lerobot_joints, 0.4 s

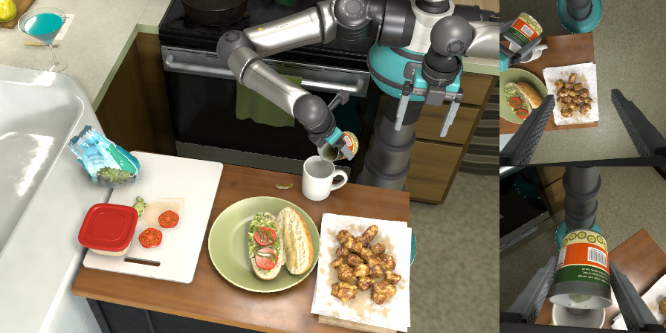R joints 64 70 -71 128 -70 87 -84, 220 -162 1048, -39 33 -86, 64 77 0, 67. L joints 123 19 -90 94 -58 98 -102, 339 -6 1271, 0 0 -100, 0 100 0, 80. Torso joints 352. Camera 1204 -187 2106, -63 -13 -76, -20 98 0
{"right_j1.pos": 63.7, "right_j2.pos": 70.0, "right_j3.pos": -71.1, "right_j4.pos": 127.7, "right_j5.pos": -70.1, "right_j6.pos": 87.4, "right_j7.pos": -84.4, "right_grip.pos": 83, "left_j1.pos": 122.7, "left_j2.pos": 18.9, "left_j3.pos": -89.9, "left_j4.pos": 94.3, "left_j5.pos": -58.1, "left_j6.pos": 97.8, "left_j7.pos": -102.3, "left_grip.pos": 100, "t1.pos": 351.6}

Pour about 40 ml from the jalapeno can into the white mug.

{"right_j1.pos": 62.3, "right_j2.pos": 69.7, "right_j3.pos": -71.1, "right_j4.pos": 123.6, "right_j5.pos": -66.0, "right_j6.pos": 87.8, "right_j7.pos": -88.6, "right_grip.pos": 76, "left_j1.pos": 122.8, "left_j2.pos": 18.9, "left_j3.pos": -89.9, "left_j4.pos": 94.4, "left_j5.pos": -58.1, "left_j6.pos": 97.8, "left_j7.pos": -102.2, "left_grip.pos": 100, "t1.pos": 351.6}
